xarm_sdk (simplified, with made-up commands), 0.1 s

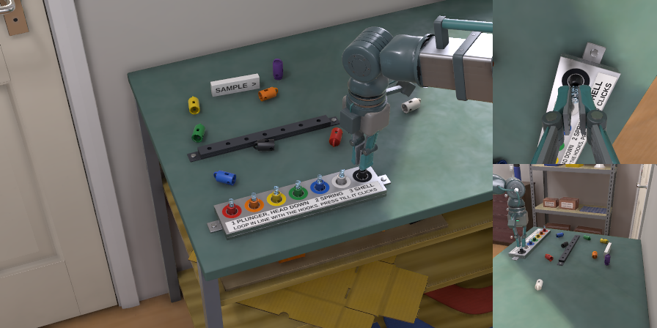R 455 -346 60, 0 0 -100, -51 86 -1, 7. Base. Camera 742 738 1059, -5 -74 -67, -99 11 -5
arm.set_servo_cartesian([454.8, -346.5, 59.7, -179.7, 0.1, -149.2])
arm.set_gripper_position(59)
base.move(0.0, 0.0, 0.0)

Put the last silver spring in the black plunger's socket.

arm.set_servo_cartesian([454.3, -346.1, 51.2, -179.7, 0.0, -149.1])
arm.set_gripper_position(38)
base.move(-0.2, -0.1, 0.0)
